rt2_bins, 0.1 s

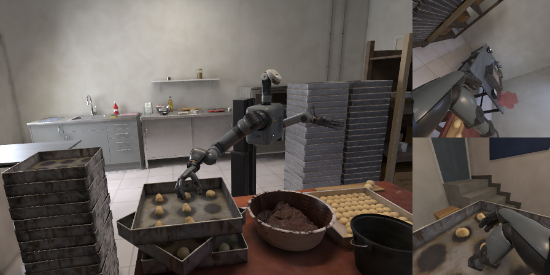R 14 -793 223, 56 -34 -75, -43 -90 9, 68, tips 17 4 124, 27 89 125, 6 89 125, -13 41 66. L 435 352 386, 87 -50 2, -47 -80 37, 96, tips 17 13 122, 29 -106 123, 6 -107 125, -18 -107 121. Base. Camera 658 -1586 722, -56 80 -23, 83 56 -4

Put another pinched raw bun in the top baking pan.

0 142 135 138 128 127 132 74 128 128 128 128 128 128 128 128 128 128 128 128 128 128 128 128 128 128 0 128 128 128 128 128 128 128 128 128 128 128 128 128 128 128
